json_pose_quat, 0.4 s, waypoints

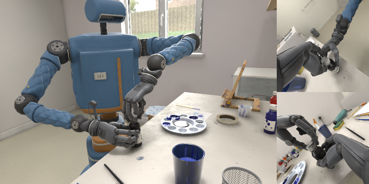R 569 7 64, 0 98 -22, 100 0 0, 36, tips 15 16 124, 25 68 125, 6 69 125, -14 68 121. L 569 15 122, 0 0 -100, -39 92 0, 18, tips 15 -27 122, 26 -70 125, 6 -52 121, -14 -43 56. Camera 1199 -170 404, -92 30 -27, 32 95 -4
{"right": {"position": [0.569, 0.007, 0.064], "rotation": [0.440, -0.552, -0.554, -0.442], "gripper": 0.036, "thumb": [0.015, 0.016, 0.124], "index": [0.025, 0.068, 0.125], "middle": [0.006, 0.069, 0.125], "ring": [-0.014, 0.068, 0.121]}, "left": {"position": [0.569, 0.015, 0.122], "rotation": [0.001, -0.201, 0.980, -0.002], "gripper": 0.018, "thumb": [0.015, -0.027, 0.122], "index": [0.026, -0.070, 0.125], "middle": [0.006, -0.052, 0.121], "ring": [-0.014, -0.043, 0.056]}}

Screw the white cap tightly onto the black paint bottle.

{"right": {"position": [0.570, 0.008, 0.062], "rotation": [0.441, -0.553, -0.554, -0.440], "gripper": 0.021, "thumb": [0.019, 0.048, 0.116], "index": [0.024, 0.053, 0.121], "middle": [0.006, 0.062, 0.123], "ring": [-0.014, 0.066, 0.121]}, "left": {"position": [0.568, 0.015, 0.121], "rotation": [0.000, -0.200, 0.980, -0.002], "gripper": 0.066, "thumb": [0.017, -0.007, 0.123], "index": [0.027, -0.088, 0.125], "middle": [0.006, -0.090, 0.123], "ring": [-0.013, -0.041, 0.065]}}
